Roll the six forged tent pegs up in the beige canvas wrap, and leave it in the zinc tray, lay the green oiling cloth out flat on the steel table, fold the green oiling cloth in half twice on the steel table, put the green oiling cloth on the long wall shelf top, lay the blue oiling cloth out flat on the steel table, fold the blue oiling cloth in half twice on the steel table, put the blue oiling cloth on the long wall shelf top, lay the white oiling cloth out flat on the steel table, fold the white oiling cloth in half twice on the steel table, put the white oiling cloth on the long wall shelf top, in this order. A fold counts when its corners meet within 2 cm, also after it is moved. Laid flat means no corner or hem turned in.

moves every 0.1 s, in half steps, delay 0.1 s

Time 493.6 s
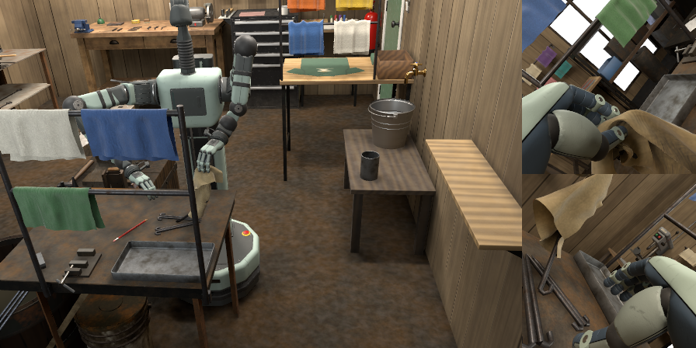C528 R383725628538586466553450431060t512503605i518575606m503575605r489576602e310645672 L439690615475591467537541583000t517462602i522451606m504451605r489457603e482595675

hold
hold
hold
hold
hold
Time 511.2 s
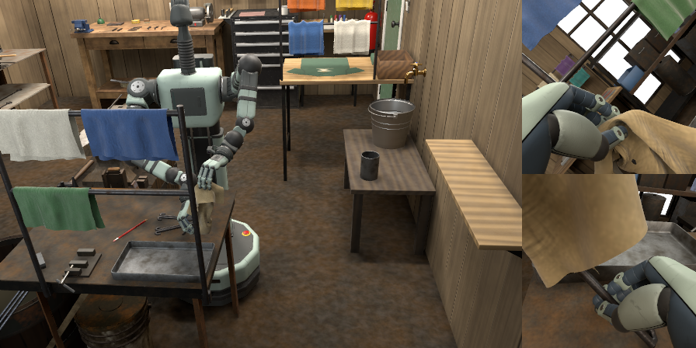C528 R430740590551576460438500422000t512540602i518545605m504545604r490541602e359698669 L445686577470584455535553577000t517462602i522451606m504451605r489457603e485609663

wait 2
R497496502
R497496502501498502500
R492496502
R488496502503496505500
R483496503505494509500
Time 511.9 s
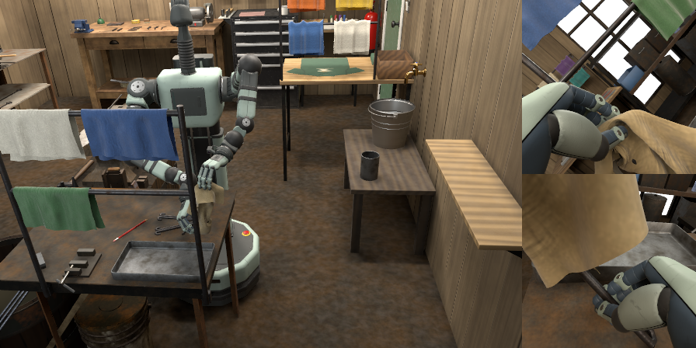C528 R429740590550577461439500421000t512540602i518545605m504545604r490541602e358698669 L445686577470584455535553577000t517462602i522451606m504451605r489457603e485609663

R480494502506492510500e491506505
R479494503506490510500
R477494504506490510500
R476494502506490510500
R476496502509490511500
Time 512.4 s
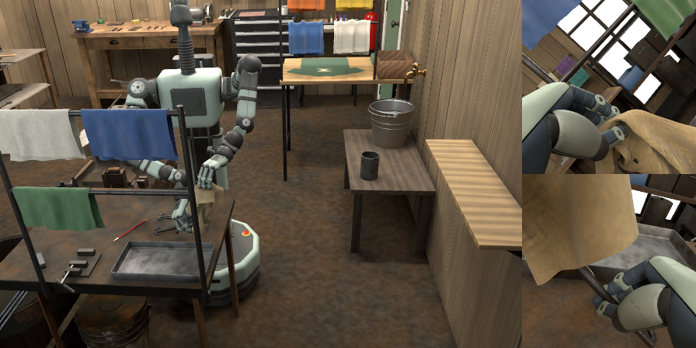C528 R424739591545584470445499416000t512540602i518545605m504545604r490541602e355699670 L445686577470584455535553577000t517462602i522451606m504451605r489457603e485610663

R476496502509490511500
R477496504506490510500i499488495
R476496502504490511500
R478498501503490510500
R478498501503492510500m500497499
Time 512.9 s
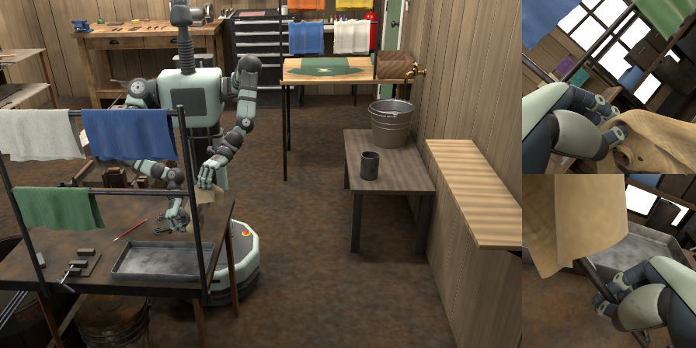C528 R418739591539590479454499411000t512541602i519544605m504545604r490541602e352699670 L444686577470584455535553577000t517462602i522451606m504451605r489457603e485610663

R478498501505492509500
R477498499504492511500
R477500499504490511500r500497499
R477500499503490510500
R476502498503492510500
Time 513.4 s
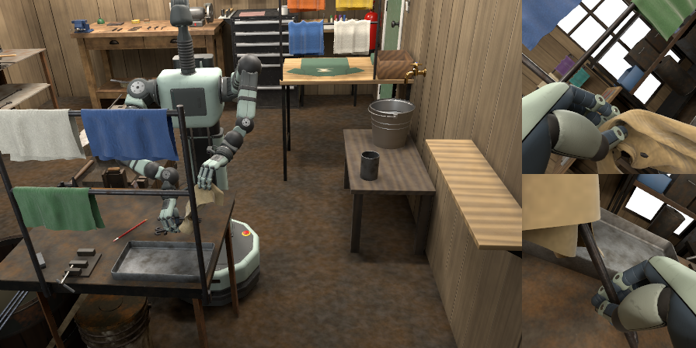C528 R412739591532594486461499408000t512541602i519543605m503545604r490540602e350699670 L444686577470584455535553577000t517462602i522451606m504451605r489457603e485610663

R477502497503492510500
R479500496505492509500e502498499
R478502498505492509500
R478504498504490511500
R477502497504490511500
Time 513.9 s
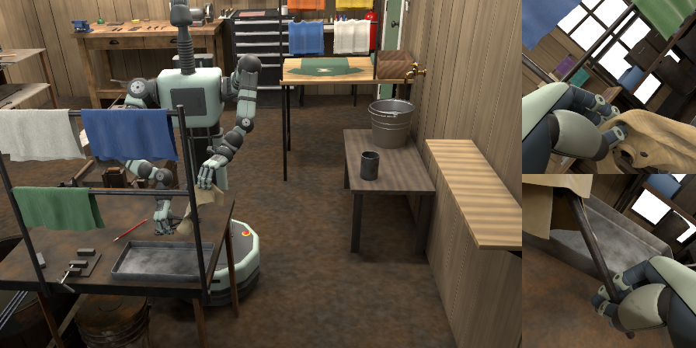C528 R406740590524597492469500405000t512541602i519543605m503545604r490539601e349698669 L444686577470584455535553577000t517462602i522451606m504451605r489457603e485610663

R479502496503492510500r500501500
R482504496502494508500
R487502498501496506500
R491502500r500501500
hold
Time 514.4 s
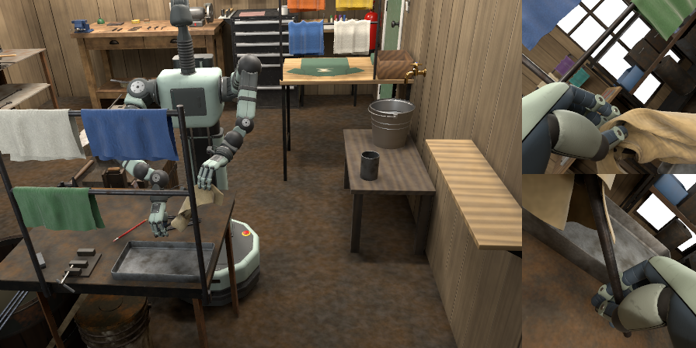C528 R401741589517598495475500403000t512541601i519543605m503545604r490539601e348696668 L444686577470584455535553577000t517463602i522451606m504451605r489457603e485610663

hold
hold
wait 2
Rt502509496i498492497m500498499
R498500504500498500500t502501500i498496499m500501500r499502501
R497500502t501496501i499499500r499503501 L501494502
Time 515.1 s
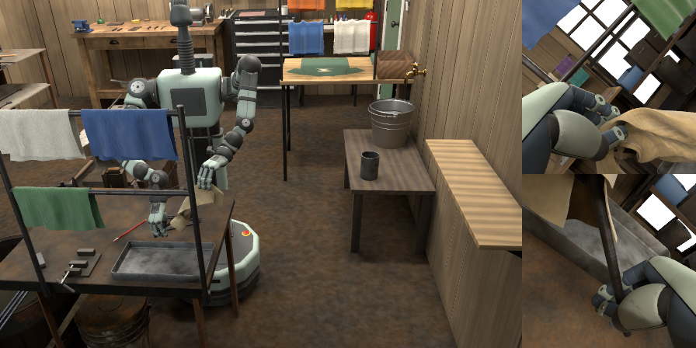C528 R401741589517598495475500403000t512541602i519544605m503545604r490539601e348696668 L444686577470584455535553577000t517463602i522451606m504451605r489457603e485610663

R495498503 L501490502
R493500504 L502486503
R492500502 L502484503
R490500503501498502500 L502482503
R488500502t501501500i499498499 L502480503
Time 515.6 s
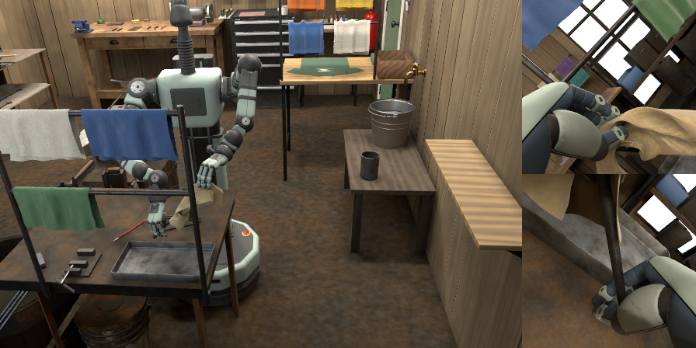C528 R400741589517598495476500403000t512536603i518544605m503546604r490540601e348696668 L444684577470584455535553577000t517463602i522451606m504451605r489457603e485609663

R488502502501498502500e492490493 L502478503
R488504502e492488493 L502476503t499479489
R487504505501498502500 L504476502i495517493
R490500503 L501480506
R492496502500498500500t501502500m500500501 L498484505
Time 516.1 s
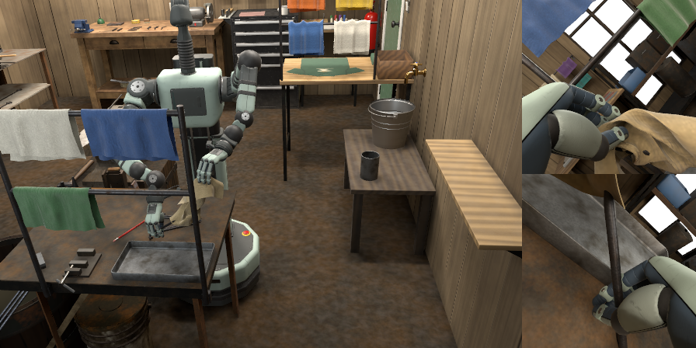C528 R398742589515599497478500402000t512536603i517544605m503546604r489542602e346694668 L445680577470584455535553577000t517463602i522452606m503451605r489457603e485606665

R492496502500498500500t502510497i500493498m500498500r500499500e493488492 L498484505r500501500
R492496502500496500500t503518492i499488495m500496498r501498499e492484491 L500484504m500509496
R492496502t504521489i499486493m501495497r501497499e493488492 L500482504
R492498502501498502500t504521489i499485493m501495497 L500482504
R494498501 L500484504
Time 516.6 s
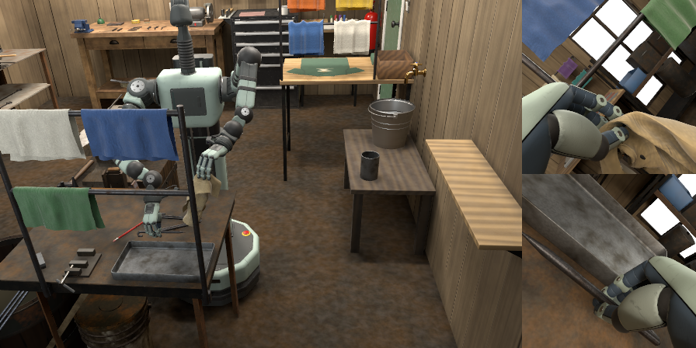C528 R395742589515599497480500402000t511539602i516544605m503544604r490541602e343692667 L445676578470584455535553577000t517464603i524453606m503451605r489457603e485603667

R494498501500498500500i501484493 L499486503
R495498503t505521489i500484492 L499488503
L498490504
R498498504
hold
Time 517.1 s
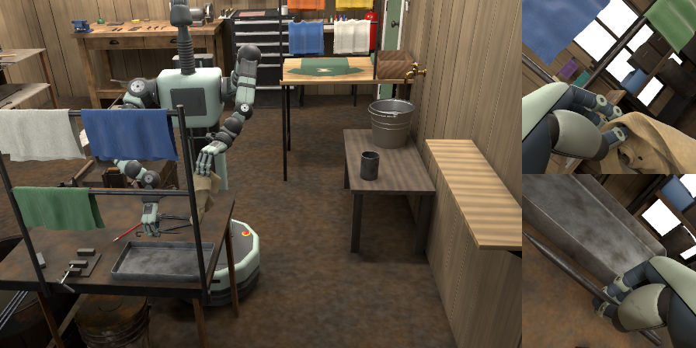C528 R394742589514599498482500402000t511540602i518543605m504544604r490540601e342692667 L444673578470584455535553577000t517464603i524453606m503451605r489457603e485601669

hold
hold
hold
hold
hold
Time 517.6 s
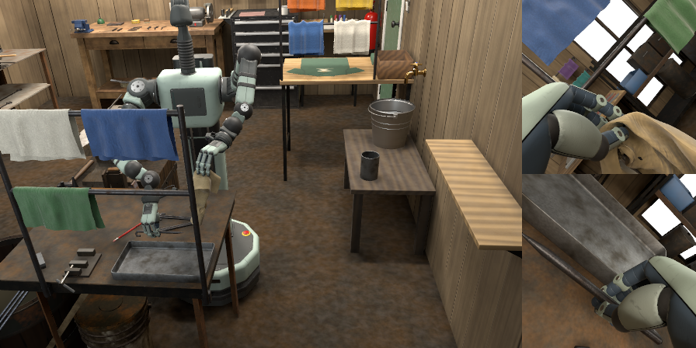C528 R394742589514599498482500402000t511540602i518543605m504544604r490540601e342692667 L444673578470584455535553577000t517464603i524453606m503451605r489457603e485601669

hold
hold
hold
hold
hold
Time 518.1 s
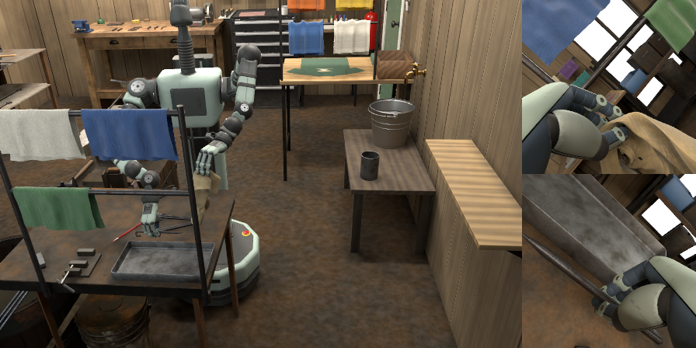C528 R394742589514599498482500402000t511540602i518543605m504544604r490540601e342692667 L444673578470584455535553577000t517464603i524453606m503451605r489457603e485601669

hold
hold
Ri498486493
Rt505521488
hold
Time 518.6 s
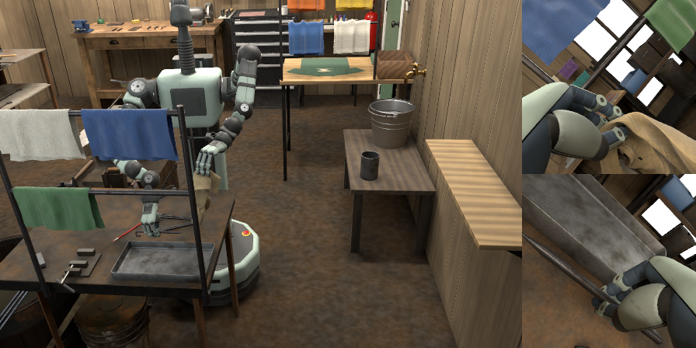C528 R394742589514599498482500402000t511540602i518543605m504544604r490540601e342692667 L444673578470584455535553577000t517464603i524453606m503451605r489457603e485601669

R501498502499498503500i498485493
R503500501
R505502502t504520489
R510506501501500502500
R514508501500498504500
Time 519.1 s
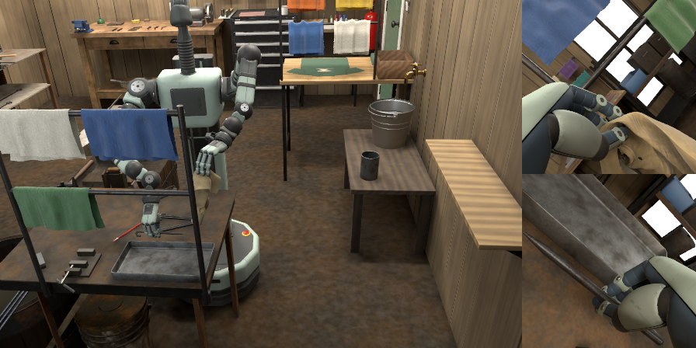C528 R395742589513599498483500402000t512540602i517544605m504544604r490540601e343691666 L444673578470584455535553577000t517464603i524453606m503451605r489457603e485601669

R519508501499496507500
R517510502500496509500i499484492
R516508500501496506500
R512506500501496506500
R508504502501496506500
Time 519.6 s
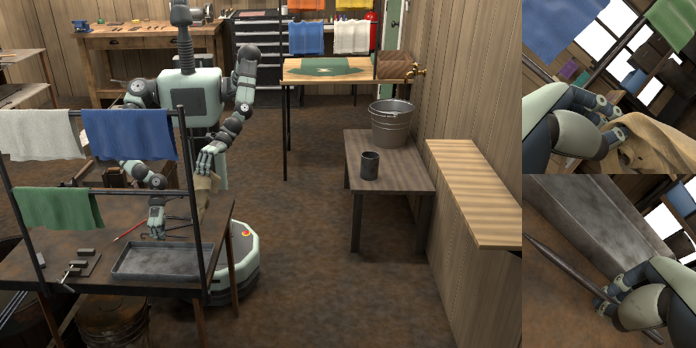C528 R399745588508600499485500401000t511540602i517544605m504544604r490540601e347691664 L445673578470584455535553577000t517464603i524453606m503451605r489457603e485601669

R506502503501498506500t503512495i500491497m500497499r500499500
Rt500501500i500499500m500499500r500499500
Rt500499500i499500500m500501500r500501500
Ri499500499
Rt500500499i500500499m500501499r500502500
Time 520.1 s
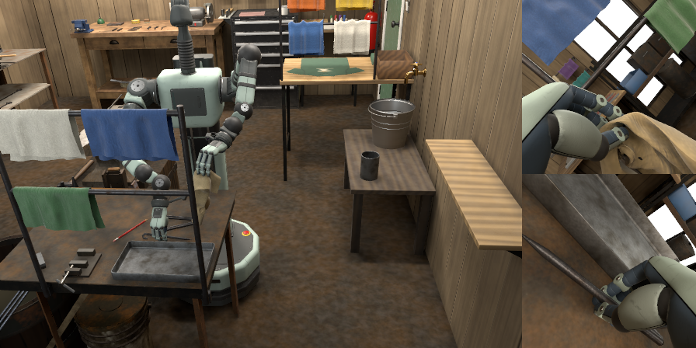C528 R400746588504600500487500401000t511538603i518545606m504545604r490540602e350690663 L445673578470584455535553577000t517464603i524453606m503451605r489457603e485601669

R499498503i500501499m500501499r500502500
Rt500498500i500503500m500503500r500503500
Ri500502500m500501500r500503500
hold
hold
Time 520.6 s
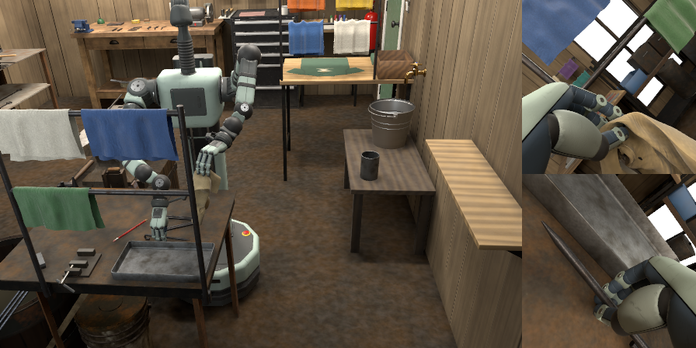C528 R400746588504600500487500401000t511536602i517548605m504547604r490545602e350690663 L445673578470584455535553577000t517464603i524453606m503451605r489457603e485601669

Rt500497500i500502500m500502501r500503500
Rt501493501i500504500m500504501r500507500
Rt502490501m500504501
Rt502491502
R500498504t501494501i500502500m500503500r500503500
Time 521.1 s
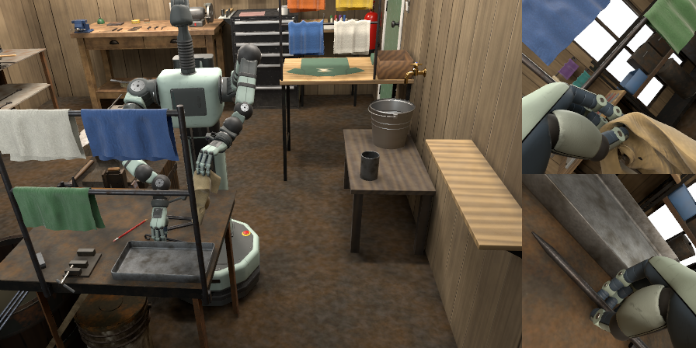C528 R400746588504600500487500401009t512529603i517552605m504551605r490551602e350690663 L445673578470584455535553577000t517464603i524453606m503451605r489457603e485601669

Ri500502500m499503500r500503500
Rt500498500i500503500m499504500r500504500
R498498504t500498500i500504500m500504500r500504500
hold
hold
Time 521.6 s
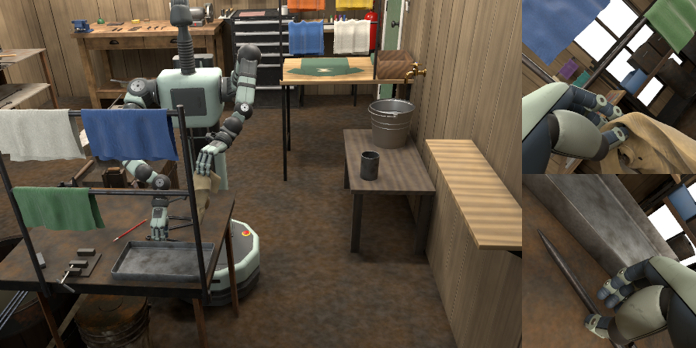C528 R400746589504600500487500401021t513523604i517556605m503556605r490557602e350690664 L445673578470584455535553577000t517464603i524453606m503451605r489457603e485601669

R499496503499500498500t500498500i500501500m500501500r500501500
R499492503497502495500
R498482504498504492500i500501500m500501500r500501500 L496496505
R496472505499504489500 L494494506
R496466505498504488500e489508509 L491492508
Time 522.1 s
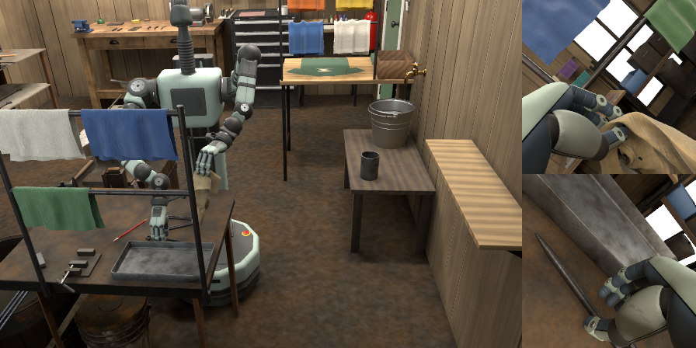C528 R400745589507600499486500401024t513521604i518558605m504557605r490558602e348690664 L444673578470584455535553577000t517464603i524453606m503451605r489457603e484601669

R496462505498504488500e490504506 L490492510
R493464504499506487500t500499500i500501500m500502500r500501500e484494500 L490492510
R491468505497508483500e475490500 L489492509500498500500
R490474510494510478500t500498500i500502500m500502500r500502500e463492507 L489494509
R484476516492510477500t500498500e452494513 L487494510500498500500
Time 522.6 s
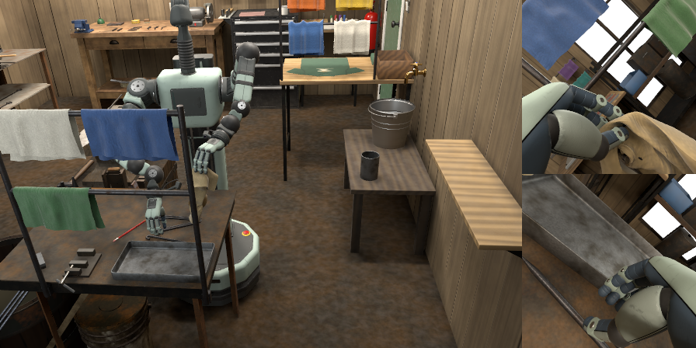C528 R399736589520598496480500402027t513520604i518559605m504559605r490559602e343690666 L442672580470584455535553577000t517464603i524453606m503451605r489457603e483600670

R479478519491510475500t500497500i500502500m500502500r500502500e448494518 L486492512500498500500
R476480523492510474500r500502500e444494523 L485492513500496500500
R473482525492512474500t500497500i500502500m500502500r500502500e445496529 L483492514
R471484526492512474500t500498500 L481494515498498501500
R471482526492512474500t500498500i500502500m500502500r500502500 L483494514500496500500
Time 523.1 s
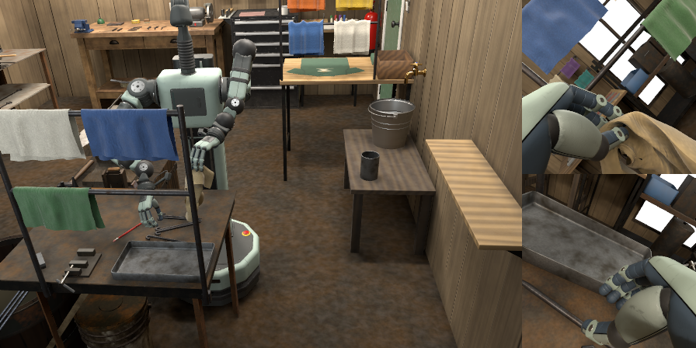C528 R394730594540590485470498405032t512517604i518562605m504562605r490562602e329689672 L438670583472584455533553578000t517464603i524453606m503451605r489457603e480597672

R470484528492512474500e447494539 L481494515
R470486528492512474500t500498500i500502500m500502500r500502500e448488538 L479494516499498498500
R472488527492512474500i500502500r500502500 L479496516498498501500
R475490525491510475500t500498500i500502500m500502500r500502500 L478496515498496501500
R477490524490510478500 L478496515
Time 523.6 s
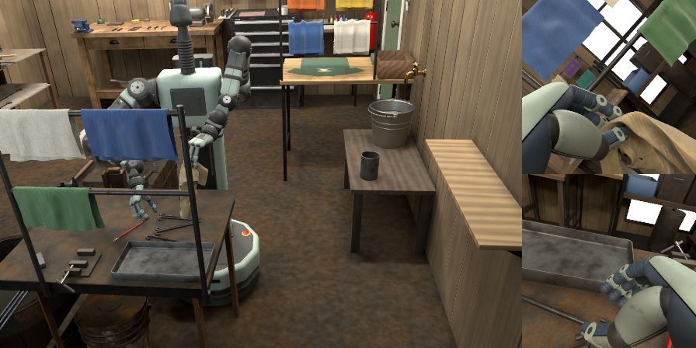C528 R387726600558577474459499409038t512514604i518564605m503564605r490565602e315688683 L433670586473584453531553579000t517464603i524453606m503451605r489457603e476595674

R479490523490510478500t500498500i500501500r500501500 L477496516500498500500
R480492521490510478500i500501500r500501500 L475498517500498500500
R481492520488508479500i500501500m500501500r500501500 L473498518500498500500
R481492520486508480500 L473498518500498500500
R481494520486508480500i500501500m500501500r500501500 L470498517
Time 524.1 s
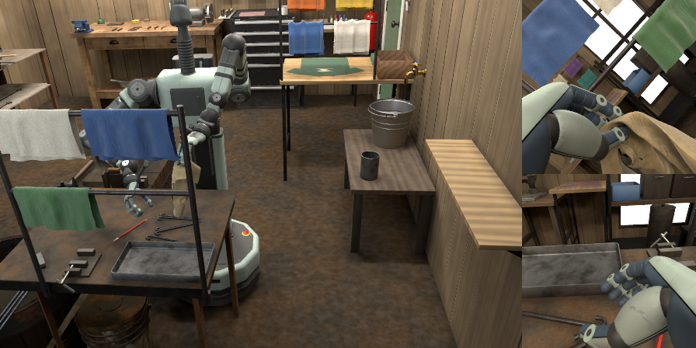C528 R381723605569561461452500413041t512512604i518566605m503566605r490566602e307688694 L426669590474584453529553579000t517464603i524453606m503451605r489457603e471593675

R484494521488508479500 L469498518500498500500
R484494521489510481500t500499500i500501500m500501500r500501500 L467498519t500478489
R484496521487510482500 L467498519500498500500
R485498518487508482500t500499500i500501500r500501500e501516530 L469498518
R488498516490506483500 L471498518
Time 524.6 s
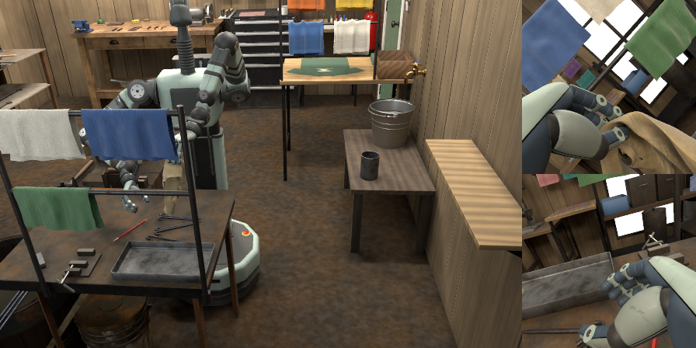C528 R376722611575541449444499417043t512512604i518567605m503567605r490568602e304690705 L416669595475584453528553580000t517464603i524453606m503451605r489457603e462591678

R491498512492506486500 L477498516498498501500
R494498510492504491500 L485498511
R498498505495502496500 L492498507
R502498503499502498500
hold
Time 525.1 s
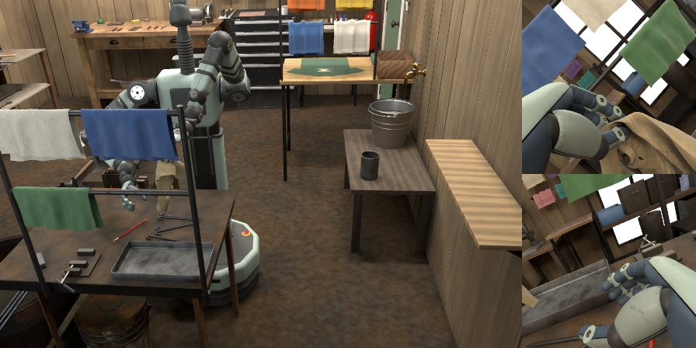C528 R374721613577531444441500419044t512511604i518568605m503567605r490568602e304692708 L411669597475584452527554580000t517464603i524453606m503451605r489457603e459591679

hold
hold
hold
hold
R503500501
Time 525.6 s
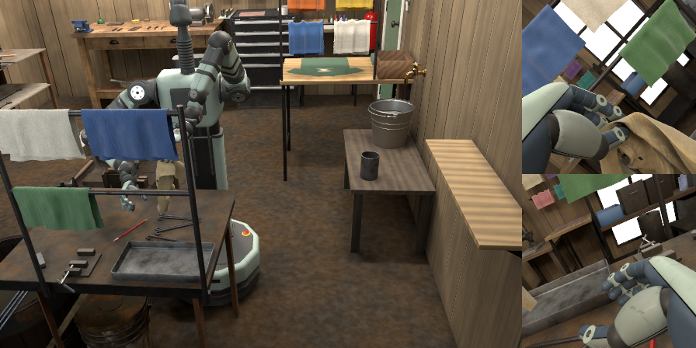C528 R374721613577531443441500420044t512511604i518568605m503567605r490568602e304692708 L411669597475584452527554580000t517464603i524453606m503451605r489457603e459591679

L504498502
R504498502
hold
hold
hold
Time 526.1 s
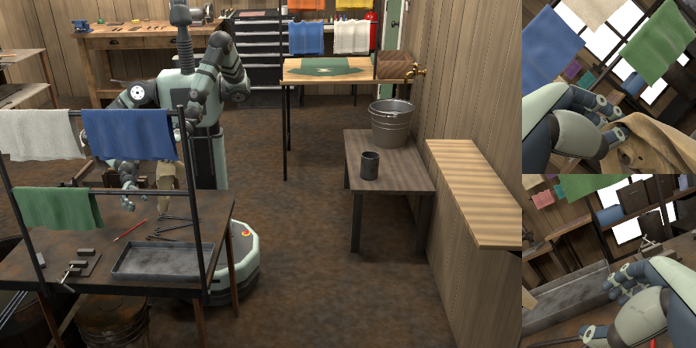C528 R374721613577531443441500420044t512511604i518568605m503567605r490568602e305692707 L411669597475584452527554580000t517464603i524453606m503451605r489457603e459591679

hold
R505498502498502501500
R510496501495504503500
R519492501492508507500
R526488501489512509500t501501500i500499500m500499500r500499500
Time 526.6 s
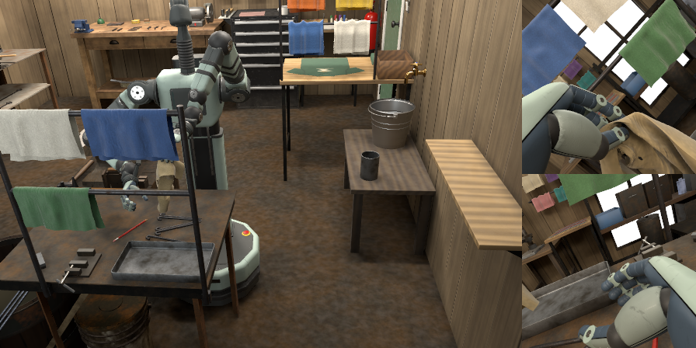C528 R375721612575531441439497421044t512511604i518568605m503567605r490568602e306694707 L411669597475584452527554580000t517464603i524453606m503451605r489457603e459591679

R532486500487516510500t501505500i500497500
R535488501484518512500t500502500i500499500
R536488498484520512500t500504500i500498500m500499500r500498500
R534490499484520512500t500509499i500495500m500497500r500497500
R532490500483520514500t500500501i500499500m500498500r500498500e581552498
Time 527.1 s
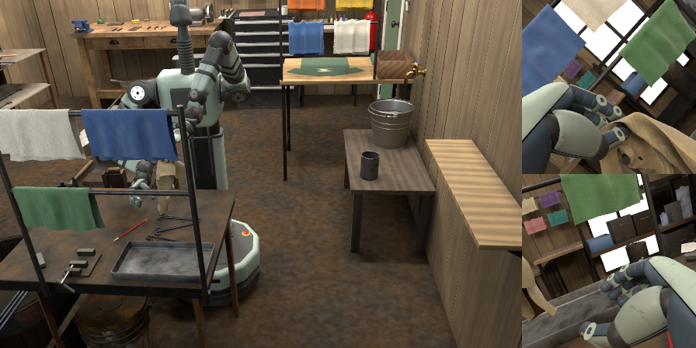C528 R383718611562529427429482432038t513515604i518565605m503566605r490566602e319706705 L411669597475584452527554580000t517464603i524453606m503451605r489457603e459591679

R531492498483520514500t500504500i500497500m500498500r500498500
R530494499484520512500t500496500i500501500 L502496503
R529494498482520513500t500499500i500499500
R527496499485520513500t500498500m500499500r500499500e576524501
R526496497485518511500r500499500e574522509
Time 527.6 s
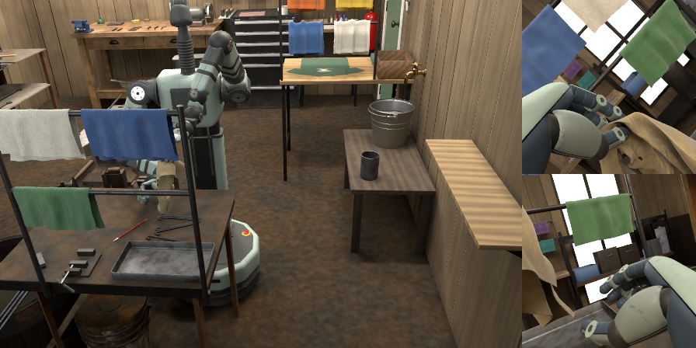C528 R391716610542522412421462452034t512516605i518563605m503564605r490564602e343718704 L412669597475584452527554580000t517464603i524453606m503451605r489457603e459591679

R521498493491510508500m500499500r500499500e554512502
R519500485497504502500t500501500i500499500r500499500
R517502477t500504500i500498500r500499500
R516504472t501508499i500496500m500499500r500499500
R515504469t500501500i500499500m500500501r500499500
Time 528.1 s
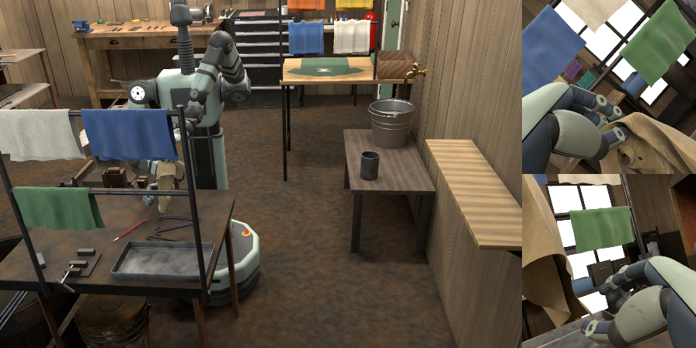C528 R396717605537520409420458458029t513520604i518560605m503562605r490563602e354719702 L412669597475584452527554580000t517464603i524453606m503451605r489457603e459591679

R515504469t500498500m500499500r500499500
R511502471
R508502477t500499500m500498500r500499500
R504500486t500503500i500498500m500499500r500498500
R503500494t501508499i500495500m500498500r500499500
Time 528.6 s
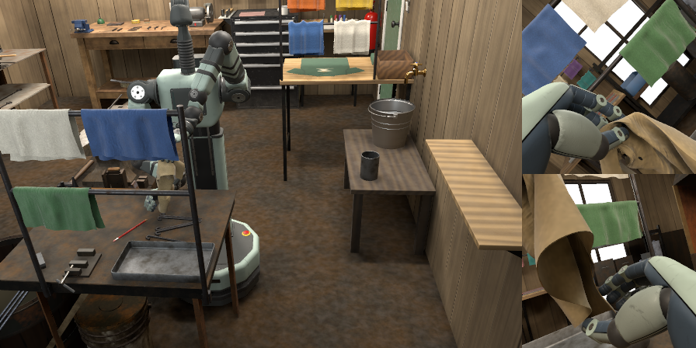C528 R398718598537520409420458458030t513519604i518560605m504561605r490561602e357718698 L412669597475584452527554580000t517464603i524453606m503451605r489457603e459591679

Rt500501500i500499500m500499500r500498500
Rt500497500i500501500r499500500
Rt499498500i500501500m500499500r500499500
Rt500501500i500498500r500496500
Rt500509498i500494499m500498499r500494500
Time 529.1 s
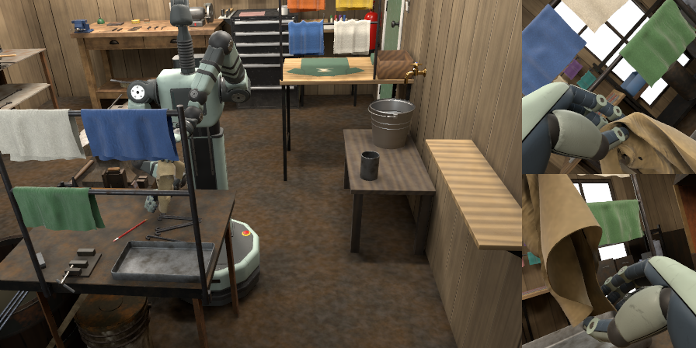C528 R399718597537520409420458458025t513521604i518558605m504559605r489559602e358718697 L412669597475584452527554580000t517464603i524453606m503451605r489457603e459591679

Rt500501500i500498500m500497500r500498500
Rt500502500i500498500m500499500r500498500
Rt501512497i500493498m500496499r500497500
Rt500499501i500501500m500498500r500501500
Rt500504499i500497499m500498500r500499500
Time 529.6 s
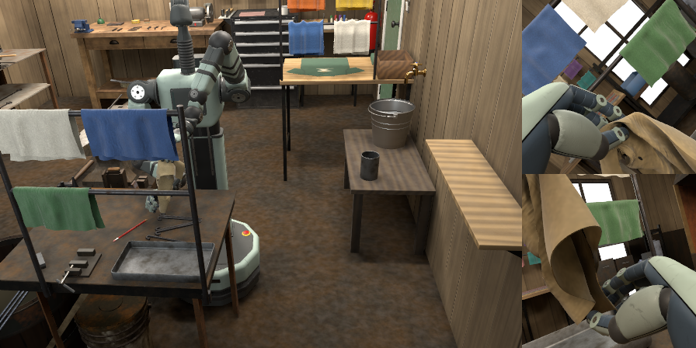C528 R399718597537520409420458458011t513530603i518551604m504555604r489554602e358718697 L412669597475584452527554580000t517464603i524453606m503451605r489457603e459591679

Rt499495502i500502501m500501501
Rt500496501i500502501m500500501
Rt500504499i500499500m500499500r500496500
Rt500499500i500500501m500499500r500500501
Rt500502500i500499500r500499500
